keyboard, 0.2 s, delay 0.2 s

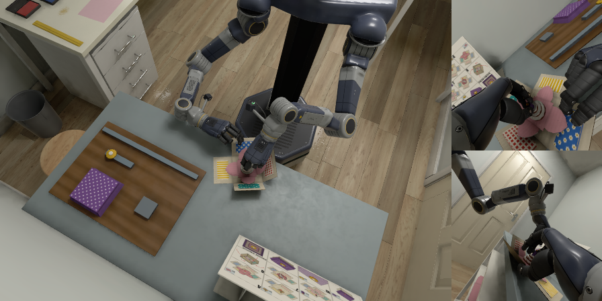R 49 980 513, 65 64 -41, 54 -77 -34, 29, tips 15 24 124, 24 69 125, 6 69 125, -10 40 66, -22 39 60. L 92 964 417, -10 99 -6, 57 10 81, 4, tips 15 -38 124, 24 -59 125, 6 -55 124, -10 -43 56, -22 -41 51. Base. Camera 1020, 1 90 44, 100 -1 0

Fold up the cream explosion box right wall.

R> d1 r11 s17 x1 L> x4
